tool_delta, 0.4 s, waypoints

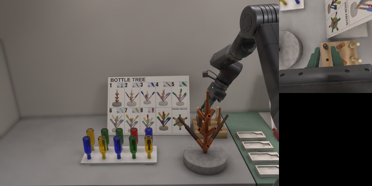R 279 561 1161, -50 87 3, 6 1 100, 28. Base. Camera 712, -2 37 93, 100 5 0

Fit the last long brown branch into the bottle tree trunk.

R501500535500500500500 B500500500
